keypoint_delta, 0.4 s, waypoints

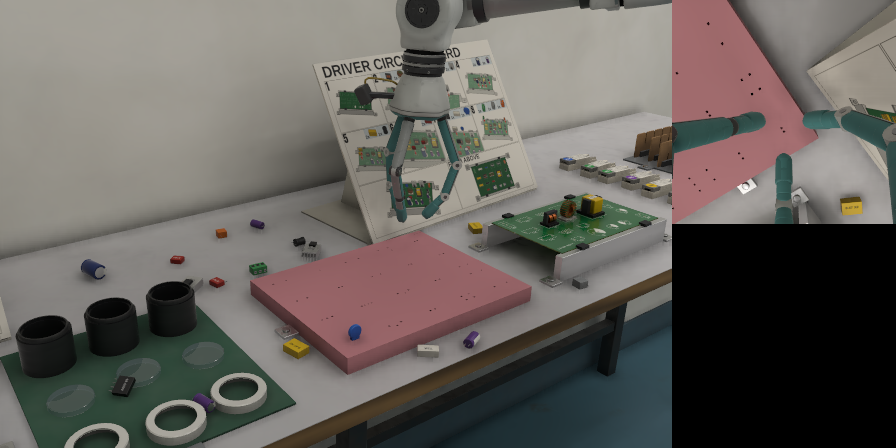R 109 389 986, -6 100 -4, 49 6 87, 38, tips 0 -25 199, 22 13 200, -22 12 199. Base. Camera 457, 0 38 92, 100 0 0

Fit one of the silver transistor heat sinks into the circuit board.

R343529475528503498499496519t500500500i500500500m500500500 B500500500
